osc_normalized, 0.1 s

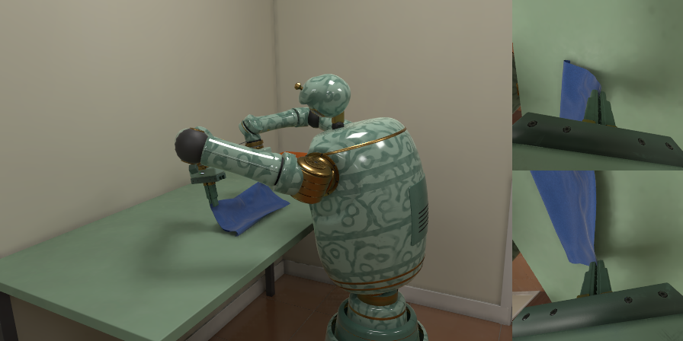R 499 -149 89, -18 -1 -98, 98 1 -18, 2. L 498 156 90, -18 0 -98, 98 1 -18, 2. Base. Camera -395 1278 548, 53 -82 -24, -85 -53 -5

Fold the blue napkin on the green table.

[0.072, 0.002, -0.060, 0.003, 0.034, 0.000, 1.00, 0.076, 0.002, -0.059, 0.004, 0.033, -0.001, 1.00, 0.000, 0.000, 0.000]
